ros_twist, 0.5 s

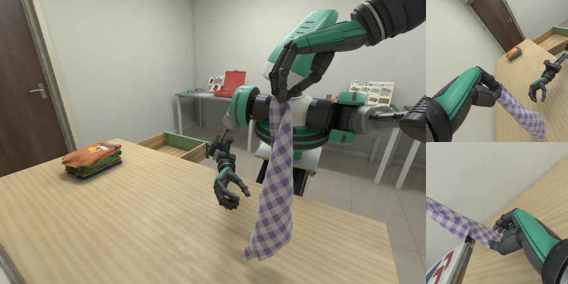R 500 -17 918, 35 93 -12, 93 -36 0, 26, tips 15 26 125, 21 67 125, 4 67 125, -13 69 122, -27 71 110. L 549 86 1223, 4 -31 -95, -12 94 -31, 0, tips 16 -49 120, 21 -56 125, 4 -55 125, -13 -51 121, -27 -53 109. Base. Camera 940 172 1286, -78 -50 -38, -54 84 -1

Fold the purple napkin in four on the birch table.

right_twist: {linear: {x: -0.010, y: 0.023, z: 0.001}, angular: {x: 0.00, y: 0.00, z: -0.18}}
right_gripper: {position: 0.027}
right_thumb: {thumb_x: 0.000, thumb_y: 0.000, thumb_z: 0.000}
right_index: {index_x: 0.000, index_y: 0.000, index_z: 0.000}
right_middle: {middle_x: 0.000, middle_y: 0.000, middle_z: 0.000}
right_ring: {ring_x: 0.000, ring_y: 0.000, ring_z: 0.000}
right_little: {little_x: 0.000, little_y: 0.000, little_z: 0.000}
left_twist: {linear: {x: -0.001, y: 0.000, z: 0.003}, angular: {x: -0.01, y: 0.00, z: 0.47}}
left_gripper: {position: 0.000}
left_thumb: {thumb_x: 0.000, thumb_y: 0.000, thumb_z: 0.000}
left_index: {index_x: 0.000, index_y: 0.000, index_z: 0.000}
left_middle: {middle_x: 0.000, middle_y: 0.000, middle_z: 0.000}
left_ring: {ring_x: 0.000, ring_y: 0.000, ring_z: 0.000}
left_little: {little_x: 0.000, little_y: 0.000, little_z: 0.000}
cmd_vel: {linear: {x: 0.000, y: 0.000}, angular: {z: 0.000}}
